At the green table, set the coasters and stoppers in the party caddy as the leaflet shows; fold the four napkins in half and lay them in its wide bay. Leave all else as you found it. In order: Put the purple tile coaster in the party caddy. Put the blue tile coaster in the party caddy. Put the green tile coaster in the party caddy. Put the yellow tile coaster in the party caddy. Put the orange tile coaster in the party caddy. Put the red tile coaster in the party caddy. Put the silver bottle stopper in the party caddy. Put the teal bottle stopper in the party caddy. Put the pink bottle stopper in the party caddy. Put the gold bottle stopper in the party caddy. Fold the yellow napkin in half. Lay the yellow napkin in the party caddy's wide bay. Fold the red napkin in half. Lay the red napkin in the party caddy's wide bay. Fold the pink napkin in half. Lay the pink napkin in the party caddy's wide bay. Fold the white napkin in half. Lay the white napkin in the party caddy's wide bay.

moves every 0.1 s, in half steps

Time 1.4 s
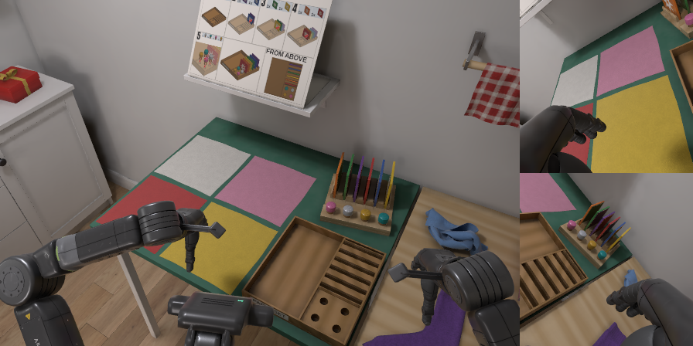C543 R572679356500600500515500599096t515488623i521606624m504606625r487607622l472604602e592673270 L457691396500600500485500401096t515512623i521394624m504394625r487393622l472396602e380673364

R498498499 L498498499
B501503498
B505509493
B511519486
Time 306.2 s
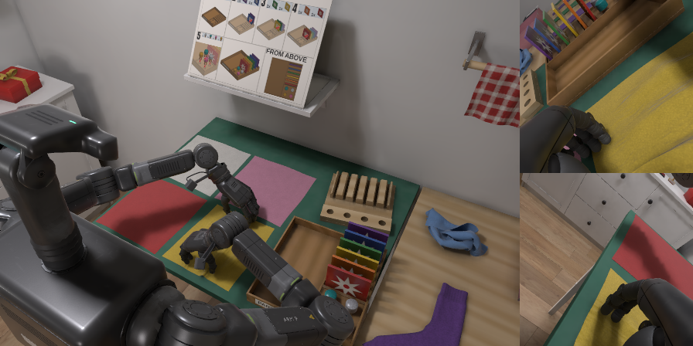C543 R451738417499600501414499550064t514509624i524588625m506588625r490540565l479540559e525702350 L476738459501600499414502551057t515486625i521414625m504415625r488414622l473413609e384692449

Rt501500500i500497500l500499501 Li500502500m500502500r500502499
Rt501506500i500497500m500498500 Lt500510500i500501500m500499500
Rt502519498i499491500m500491499r500501498l500500498 Lt500504500i500503500m500502500r500502500l500502500
Rt503534494i499484499m500484497r500500497 Lt500496500i500502500m500501500r500505500l500505500
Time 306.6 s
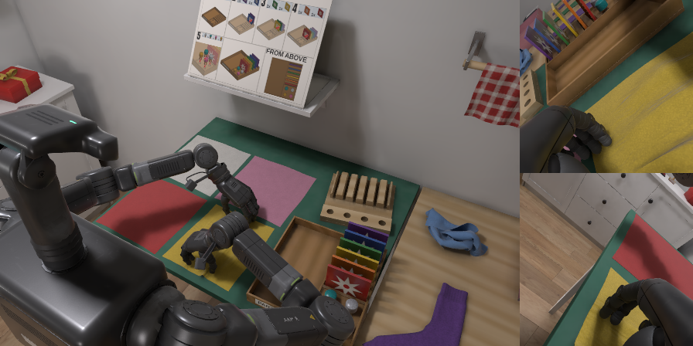C543 R451738416500600501414499550052t515514624i523581625m506581625r490540565l479539558e526702350 L476738459501600499414502551057t515489624i521417625m504417625r488417622l473415609e384692449

Rt504544488i498479497m499480495l501500497 Lt501485499i500506500m500504500l500505500
Rt503533489i499480496m499483496r500500497l501501497 L497504501498500499500t502470495i500513499m500508499r500504500
Rt501513495i499485497m500490498l501500498 Lt504458487i499521496m500513497r500503500l500502500
Rt499494503i500497500m500499501r500500499l501500500 Lt503463487i499519496m500513497r500506500l500506500
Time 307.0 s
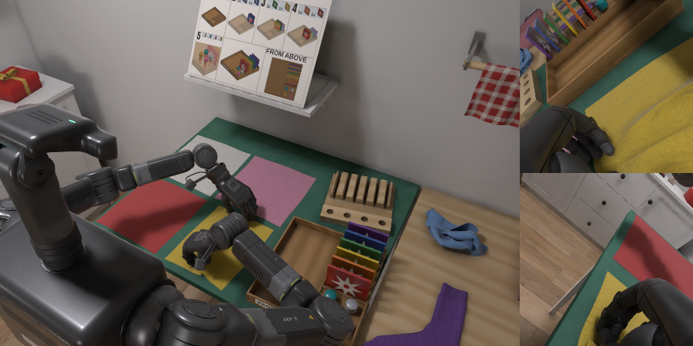C543 R451739417499600501414498550000t518552614i522562622m506562620r490540561l479540555e525702350 L475739460501600498414502551010t517456617i520434623m504426624r488422622l473420609e384692449

Rt498480509i501505502m501506504r500500502l500500502 Lt502482492m500511498r500508500l500508500
R501500498500500500500t497469510i501512503m501513505r499501504l500500503 Lt499502502i500501500m500504500r500505500l500505500
Rt498479506i501508502m500506503 Lt498519509i501494502m500499502
R499502497500500500500t499484503i502510503m500506502r500500502l500500502 Lt497530510i501489503m500495503r500498500l500499500
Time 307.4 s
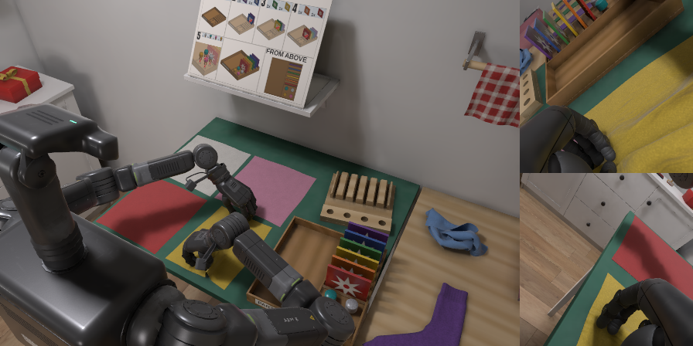C543 R451738417498600501414498550025t516531623i523570625m506571625r490541565l479540558e526702350 L475739460502600498414502551009t516458620i521436623m504432623r488428621l472426609e384692449

R501504498500500500500i501504501m500500501 Lt498524507i501492502m500497502r500501500l500501500
R502504496t499489502i501504501l500499501 L499500497501500498500t499516503i500494502m500497502r500501500l500501500
Rt499494501i501500500m500498500 Lt499508502i500501501m500501501r500503500l500502500
R502506496500500500500t500501500i500497499m500498499 L496504500500500500500t500500501i500501500m500501500r500505500l500505500
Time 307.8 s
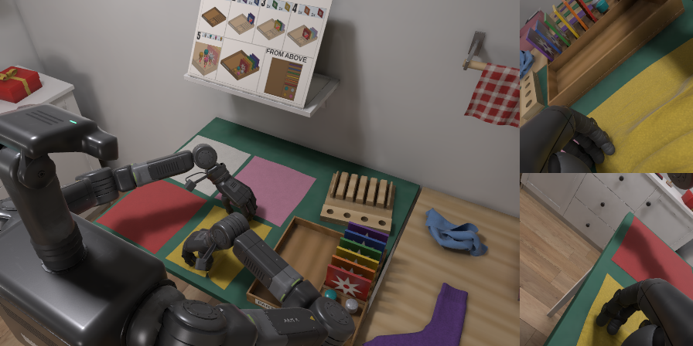C543 R451738417498600502414497550028t515528623i524571625m506571626r490540566l479539560e526702350 L476738459503600498414503551025t515470623i521429626m504430626r488430621l472428609e383692449

Rt501510498i499492499m500494498r500500498l500500498 Lt501491499i500506499m500503499
Rt502523493i498486497m500488496r500500497l501500497 L497504501498500499500t502478493i500512496m500507497r500504500l500504500
Rt504535484i498482494m499483493 Lt504468486i499518494m500510496
R499504497499500502500t504531485i498482494m499485494r500500497l501501497 Lt504472486i499516495m500510497r500503500l500503500
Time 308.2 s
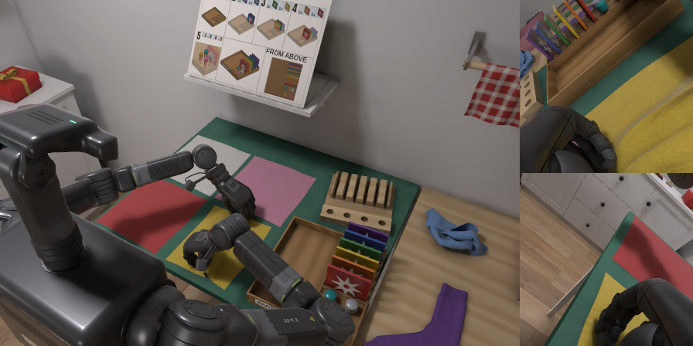C543 R451739417498600502414497550000t517553615i523559622m506556620r490540563l479539557e526702349 L475739460503600497414504551000t517448616i521441622m504438622r488435621l472432609e383693448

R501500498t502514493m499492497r500500497 L498498499t502487493i500509497r500503500l500503500
R501500498502500501500t498476510i501506503m501510506r500500502l500500502 Lt499524508i501495503m500496503r499500500l500501500
R499500497i501506503m501511506r499501504l500500502 Lt499524509i500494503m500494504r500499500l500499500
Ri501508504 Li500493503
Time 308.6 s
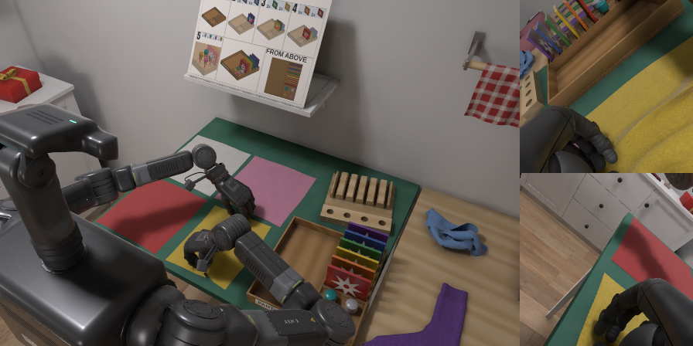C543 R451738417497600503414496550008t516539622i523561624m506563625r490541564l479539558e526702349 L475739460503600497414504551011t516464623i521438625m504437625r487436622l472434609e383693449

Rt499488503i501508503r500500502l500500502 Li500493503
Rt499489502i501507502 Lt499508502m500498501
Rt499489502i501508501 Lt499508502i500496501
R500498500t499488502 L500498500t499509501m500499500
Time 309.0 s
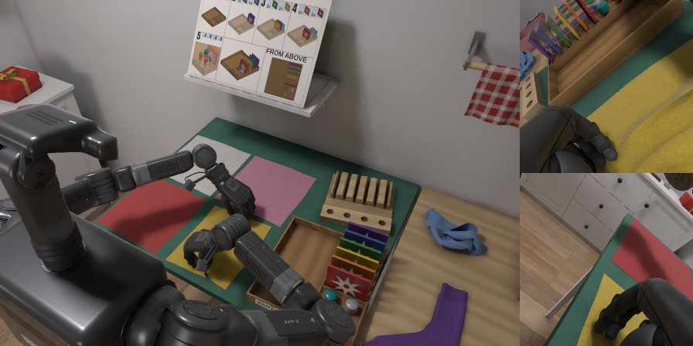C543 R451738417497600503414496550014t516534623i523563625m506564625r490540566l479539559e526702349 L476738459503600497414504551015t515466624i521436626m504436626r488435622l472433609e383692449

Rt499488502i501508501 Lt499510501
Rt499489502i501504501 Li500499500
Ri500497499 L498500499t500506501i500503499
Ri499495499
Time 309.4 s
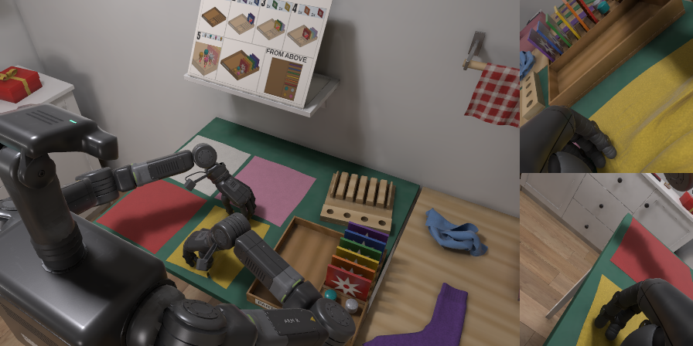C543 R451738417497600502414496550024t515528624i525569626m506564625r490540566l479539559e526702349 L476738460503600497414504551023t515472624i521433626m504435625r488435622l472433609e383692449

Ri499495499
Lt500503501
Lt500504501r500499500
R499504497499500497500 L499502497502500501500
R498506499497500496500t499495501 L499504497503500504500t500503501
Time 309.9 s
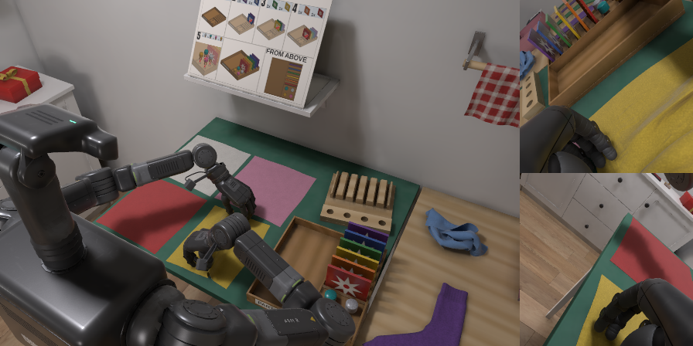C543 R451738417497600502414497550022t515527625i524564625m506564625r490540566l479539559e526702349 L476738459503600498414503551022t515472624i521435626m504435625r488435622l472433609e383692449

R496508500495500496500 L502506496505500504500
R492508503497502496500i500501500 L507506494
R489508504t499497500 L511506492
R487508505t500499500 L513506491t500501500
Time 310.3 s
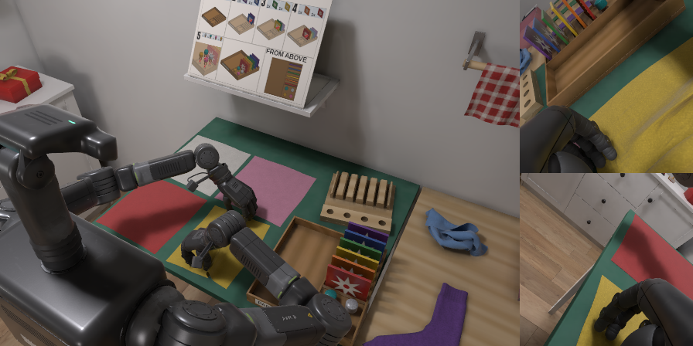C543 R450738417500600501414500551027t514523625i524565625m506564625r490540566l479539559e524702352 L477738459501600500414500551026t515476625i521435626m504435625r488434622l472433609e385692449

R486508507t500502500 L516506490500500500500t500498500
R483508508t501506499 L516506490t500494499
R483508508t501511498i500498499m500498499 L517506488t500490499
R483508508t502519497i500496499m500496499r500500498l500500499 L517506488498500499500t500487498l500499500
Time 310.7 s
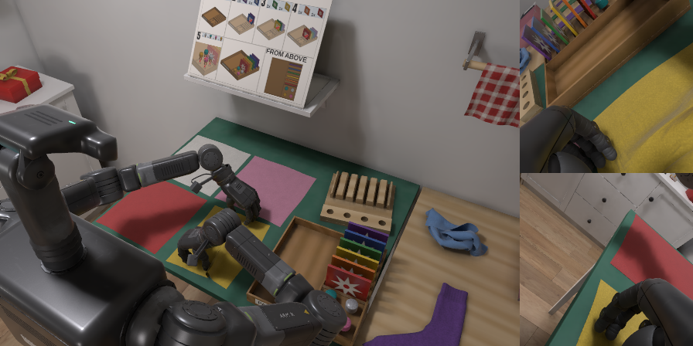C543 R447738418501600500414501551034t514515626i523564625m506564625r490540566l479539559e522703355 L479738458500600501414499550031t515482626i521436626m504435625r488434622l472433609e387692448

R482506509t503527495i499495499m500494498r500500497l500500497 L517504488t500485498i500499500
R481502509501498503500t503533493i499493498m500492497 L516500490t500486497i500497500m500498500r500498500l500498500
R485494504t502524495i500497499m500497499r500500497l501501497 L511492492t501488497
R493482501t501509498 L504482495i500496500m500497500
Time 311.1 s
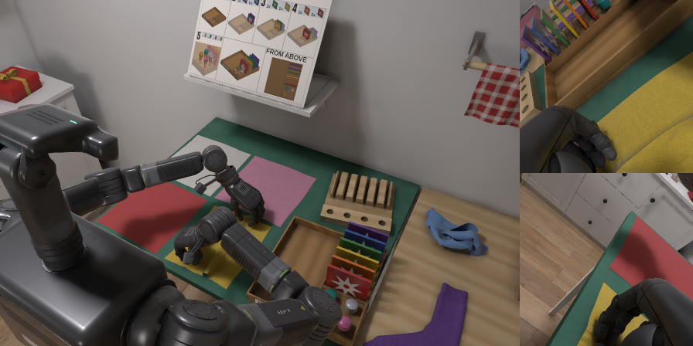C543 R444738420501600500414501550000t516542620i523557623m506556622r490540563l479540556e521703357 L482738456499600500414499550019t515468623i521435625m504434625r488433622l472431609e390692448

R499476497t500496501i500504501m500504501r500500499l501500500 L499478497t500505500i500495500m500495500r500497500l500496500
R503482495t499491503i500506502m500506502r500500502l500500502 L496480498t500508501i500498500m500498500r500498500l500498500
R505492494t499483503i501512502m500513502r500500504l500498503 L493490501t500512501i500495500m500495500r500494500l500494500
R506496496t499490503i501505502m500506502l500499503 L492494503t500506501i500499500m500498500r500498500l500498500
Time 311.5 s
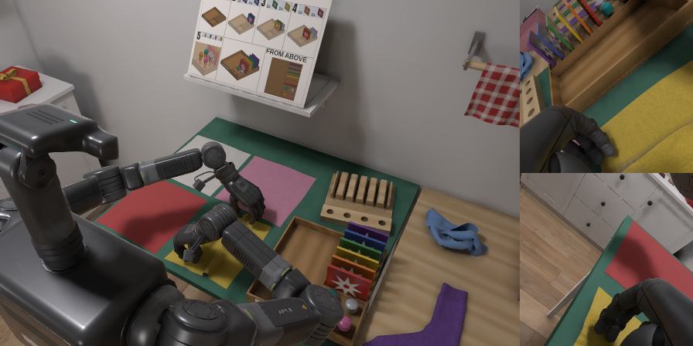C543 R445735420500600500414500550016t515533623i523564625m506564625r490540564l479539557e522702357 L482735456500600500414500550029t515474624i521430625m504430625r488430622l472428609e389690449

R506496496502500501500t500489502i501507501m500508501 L492498503499500497500t500508501i500494500m500493500r500493500l501493500
R507496494t500498500i500501500m500501500r500500501 L492496503t500503500i500498500m500498500r500498500l501498500
R506496492t500494500i500506500m500506500l500500501 L490496502t500507500i500493500m500494500r500494500l500493500
R505496494499500502500t500500499i500500499m500499500 L493496501t500502500i500499500m500499500r500499500l500499500
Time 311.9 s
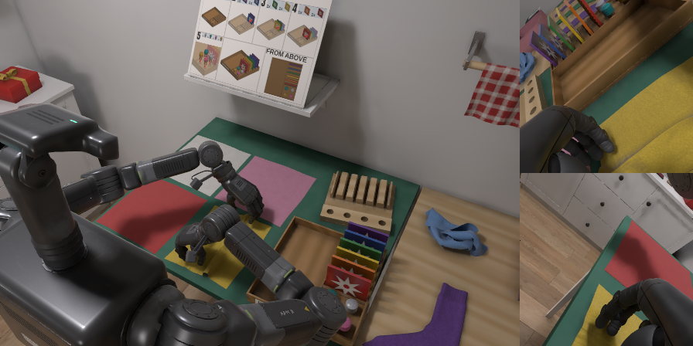C543 R446735419500600501414499550030t515524624i524570626m506570625r490540566l479539559e523702355 L480734457501600500414501550041t515481624i521425625m504425625r487424622l473422610e387691449

R507498494t500495500i500505500m500504500 L493498501t500506500i500494500m500494500r500494500l500494500
R507498494t500498500i500501500m500501500 L492496503t500502500i500499500m500499500r500498500l500499500
R507496494502500501500t500493500i500507500m500507500 L492496503498500499500t500507500i500493500m500493500r500493500l500494500
R507496494t500498500i500501500m500502500 L490496502t500502500i500499500m500499500r500499500l500497500
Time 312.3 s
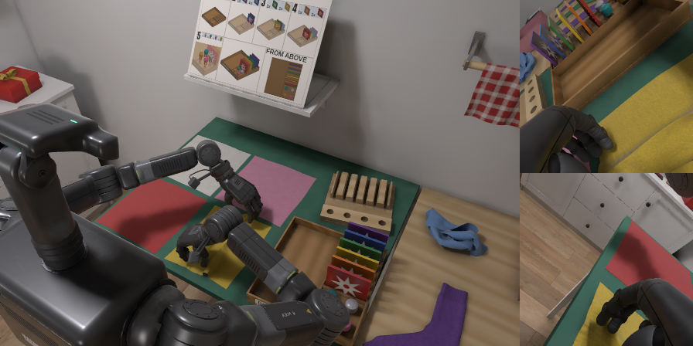C543 R448734418499600501414498550039t515520624i524574626m506574625r490540566l479539560e524701354 L479734458502600499414502551050t515486624i521421625m504420625r487420622l472418610e386691449

R507498494t500494500i500506500m500506500 L490498502t500506500i500494500m500494500r500494500l500494499
R507496494t500498500i500501500m500501500 L492496503501500498500t500501500i500499500m500499500r500499500l500499500
R507496494501500503500t500493500i500507500m500506500 L492496503t500507500i500493500m500493500r500493500l501497500
R506496496t500499500i500501500m500501500 L493496501t500502500i500498500m500499500r500499500l500499500
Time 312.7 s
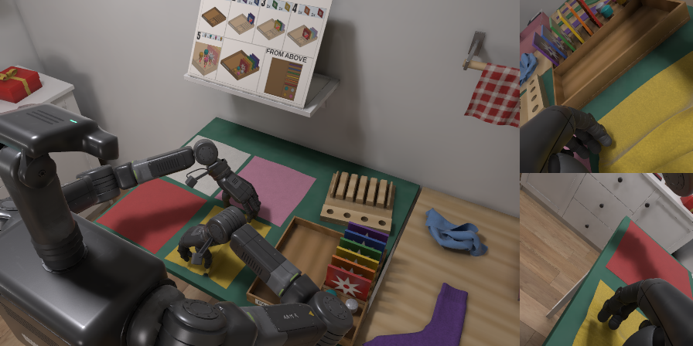C543 R450734417498600502414497550048t515515624i524578626m506578626r490540566l479539560e525701352 L477734459503600499414503550060t515491624i521416626m504416625r487415622l472413609e384691449

R504498495t500494500i500506500m500506500 L493498501t500506500i500494500m500494500r500494500l500495499
R504498495t500490500i500510500m500510500 L494498499498500499500t501510500i500490500m500490500r500490500l500491497
Rt500485500i500515500m500515500 L496498500i500490500m500490500
Rt500487500i500512500m500513500 Ll500495498
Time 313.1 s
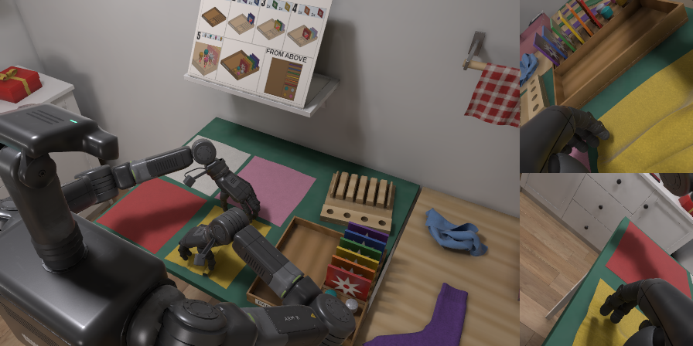C543 R450734417497600502414497550070t514505624i524590626m506590626r490540566l479539560e526701351 L476734459503600498414503550080t515501625i521405626m504405625r487405622l473405607e383691449

hold
Lt500501500
R498498499
R491496505498500495500 L491496500499500497500
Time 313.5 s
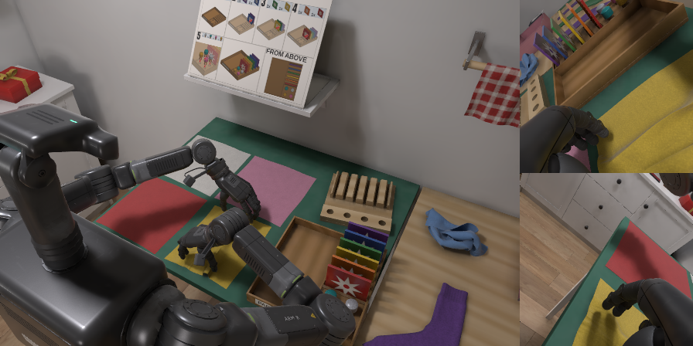C543 R450734417497600502414497550085t514497624i524596626m507597626r490540566l479539560e526701351 L476734459503600498414503550084t515503624i521403626m504404625r487403622l472403606e383691449

R484494515494502489500 L481494502497500492500
R476492524491502482500 L471494506493502486500
R470492530486502478500 L467492509490502484500
R469492529486502478500 L465496508490502484500
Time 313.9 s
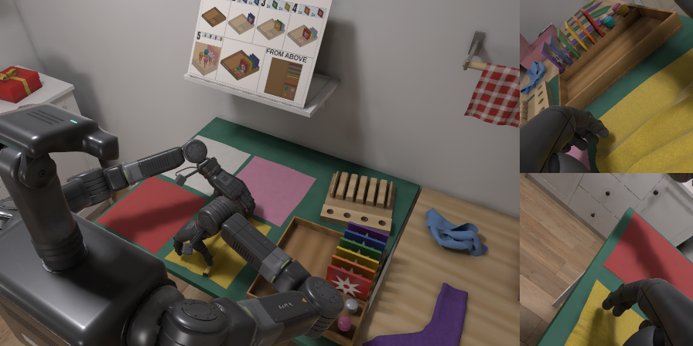C543 R447733421508600495415510551085t514497624i524596626m506597626r490540566l479539560e520699363 L471733460511599494415513551084t515503624i521403626m504404625r487403622l472403606e376693449

R473496525490502480500 L471500506491502487500
R482506514493502486500 L481508502495502491500
R493514506 L491514500
R500518500 L498516499500500500500
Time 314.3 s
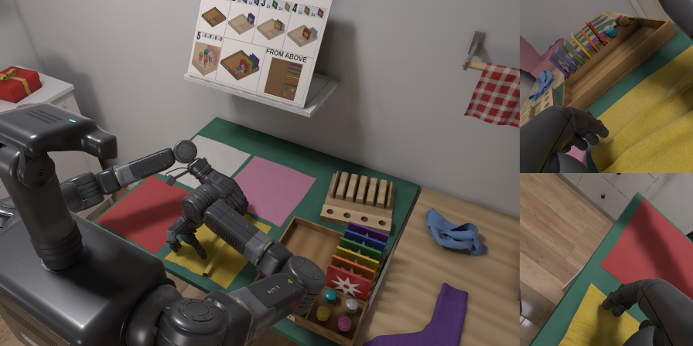C543 R443734425519598489417522551085t514497624i524596626m506597626r490540566l479539560e514696371 L467734461518598490417520551084t515503624i521403626m504404625r487403622l472403606e372696447

R498516499 L498514499
R495508502 L493508501
R489504504 L487502505
R487504505i500502499 L482502509
